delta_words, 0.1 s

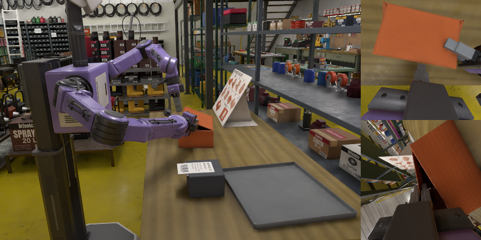R 51 375 1242, 38 19 91, -38 92 -3, 8. L -17 333 1316, 19 98 -1, -9 1 -100, 0. Base. Camera 486, -1 28 96, 100 3 0

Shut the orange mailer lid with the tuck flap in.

R down 1 tipaway 0 close 8 L right 32 down 1 away 10 tipleft 9 B500500500
